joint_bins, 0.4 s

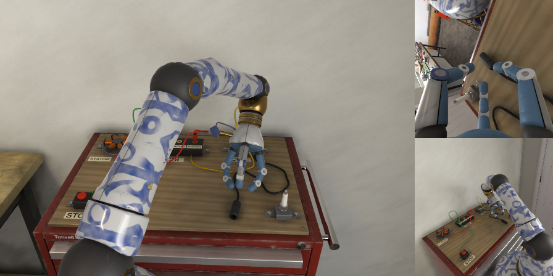R joints 19 49 -16 69 -4 105 -23, 399 -237 62, -69 14 -71, 69 -14 -71, 39, tips 0 -28 146, 24 14 147, -24 14 146. Torso joints 579. Base. Camera -283 -184 620, 85 4 -53, 4 -100 0

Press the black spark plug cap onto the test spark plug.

128 129 128 127 128 128 128 70 128 128 128 128 128 128 128 128 128 128 128 128 128
